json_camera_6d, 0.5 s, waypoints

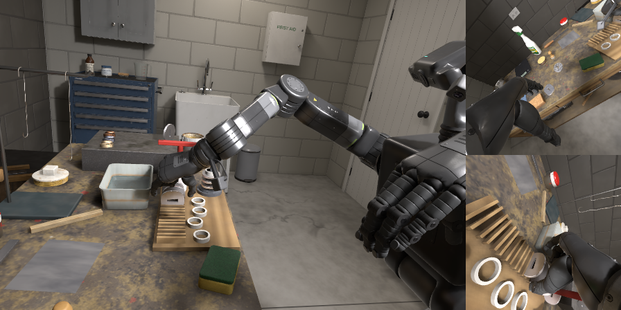R -154 97 759, -20 64 74, -97 -5 -22, 51, tips 15 2 124, 15 92 126, 6 43 74, -10 40 66, -21 39 59. L 210 94 348, -12 94 32, 98 6 19, 96, tips 15 12 123, 21 -106 124, 4 -106 125, -13 -107 122, -28 -104 102. Base. Camera 411, 12 -94 -32
{"right": {"position": [-0.154, 0.097, 0.759], "rotation": [0.105, 0.765, -0.636, -0.973, -0.052, -0.223], "gripper": 0.051, "thumb": [0.015, 0.002, 0.124], "index": [0.015, 0.092, 0.126], "middle": [0.006, 0.043, 0.074], "ring": [-0.010, 0.040, 0.066], "little": [-0.021, 0.039, 0.059]}, "left": {"position": [0.210, 0.094, 0.348], "rotation": [-0.155, -0.334, 0.930, 0.981, 0.061, 0.186], "gripper": 0.096, "thumb": [0.015, 0.012, 0.123], "index": [0.021, -0.106, 0.124], "middle": [0.004, -0.106, 0.125], "ring": [-0.013, -0.107, 0.122], "little": [-0.028, -0.104, 0.102]}, "base": [0.000, 0.000, 0.000]}

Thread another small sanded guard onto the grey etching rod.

{"right": {"position": [-0.156, 0.115, 0.765], "rotation": [0.103, 0.758, -0.644, -0.976, -0.049, -0.213], "gripper": 0.024, "thumb": [0.015, 0.013, 0.124], "index": [0.016, 0.081, 0.126], "middle": [0.006, 0.043, 0.074], "ring": [-0.010, 0.040, 0.066], "little": [-0.021, 0.039, 0.059]}, "left": {"position": [0.210, 0.094, 0.349], "rotation": [-0.155, -0.333, 0.930, 0.981, 0.061, 0.186], "gripper": 0.096, "thumb": [0.015, 0.012, 0.123], "index": [0.021, -0.106, 0.124], "middle": [0.004, -0.106, 0.125], "ring": [-0.013, -0.107, 0.122], "little": [-0.028, -0.104, 0.102]}, "base": [0.000, 0.000, 0.000]}
